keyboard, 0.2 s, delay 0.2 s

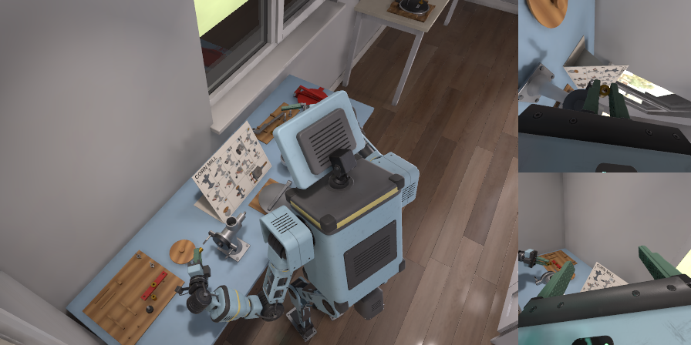R 91 1008 1000, -99 7 -9, -11 -41 90, 110. L -261 1359 631, -15 20 97, -20 -97 17, 16. Base. Camera 1561, -1 80 60, 100 1 0

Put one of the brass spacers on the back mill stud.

L> x16
